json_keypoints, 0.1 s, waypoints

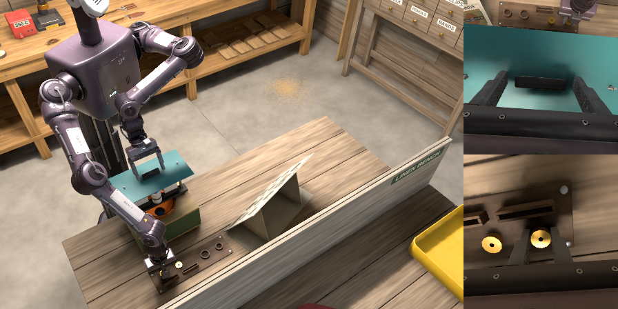R 512 -331 746, 0 -1 -100, -50 -86 0, 27. L 345 -131 1063, 38 -18 -91, -43 -90 0, 92. Base. Camera 1146 -819 2231, -36 58 -73, 85 52 -1
{"right": {"points": [511.8, -329.9, 865.8, 523.8, -310.3, 745.7, 500.3, -350.8, 745.9]}, "left": {"points": [299.3, -108.5, 1171.4, 321.2, -181.4, 1063.0, 369.3, -79.8, 1062.6]}, "base": [0.0, 0.0, 0.000]}

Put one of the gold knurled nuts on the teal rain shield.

{"right": {"points": [512.5, -330.5, 903.5, 517.2, -321.8, 783.5, 507.1, -339.2, 783.5]}, "left": {"points": [316.5, -75.2, 1203.2, 350.2, -132.6, 1096.9, 369.6, -63.2, 1090.2]}, "base": [0.2, -0.2, -0.001]}
